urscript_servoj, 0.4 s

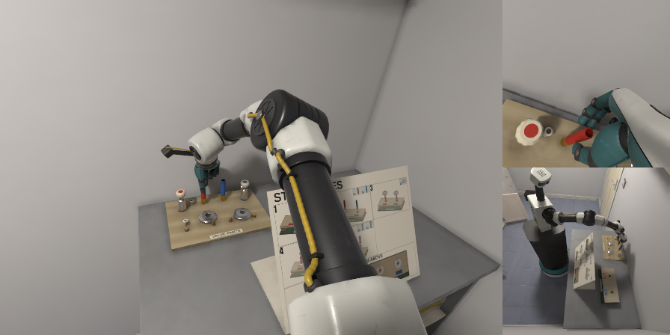R joints -50 136 57 -53 31 -140, 590 -562 945, 0 0 -100, 68 -73 0, 27, tips 15 26 124, 24 68 126, 6 68 125, -10 40 66, -21 39 59. Torso joints 280. Base. Head -55 26. Camera 90 -81 1405, 48 -73 -48, -81 -58 7
servoj([-0.8649, 2.3682, 0.9869, -0.9193, 0.5324, -2.4461])
rq_move(183)
set_thumb([0.015, 0.026, 0.124])
set_index([0.024, 0.068, 0.126])
set_middle([0.006, 0.068, 0.125])
set_ring([-0.010, 0.040, 0.066])
set_little([-0.021, 0.039, 0.059])
set_torso([0.280])
set_base([0.000, 0.000, 0.0000])
set_head([-0.9567, 0.4521])

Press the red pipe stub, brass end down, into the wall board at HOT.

servoj([-0.8711, 2.3689, 0.9886, -0.9254, 0.5283, -2.4336])
set_thumb([0.015, 0.025, 0.125])
set_index([0.024, 0.067, 0.126])
set_middle([0.006, 0.067, 0.125])
set_ring([-0.010, 0.040, 0.067])
set_little([-0.021, 0.039, 0.060])
set_base([0.000, 0.000, 0.0002])
